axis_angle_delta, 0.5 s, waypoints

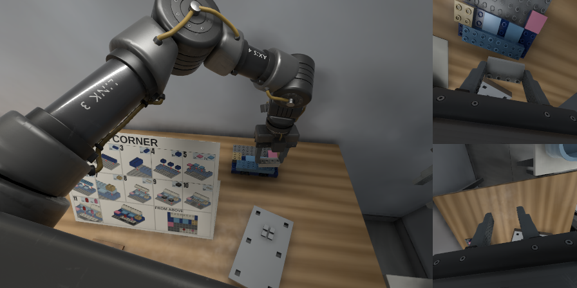R 419 -360 242, 0 0 -100, -97 -22 0, 42. L 512 -45 113, -11 -3 -99, 27 -96 0, 63. Base. Head 15 52. Camera 122 19 646, 60 16 -79, 26 -97 0

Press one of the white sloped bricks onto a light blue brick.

right position: 0.0 -0.1 0.0; rotation: 0.41 0.49 -0.77 0.3
left position: 1.6 0.2 -3.0; rotation: -0.03 0.04 -1.00 7.0; gripper: 5.3
base: 0.0 0.0 0.0
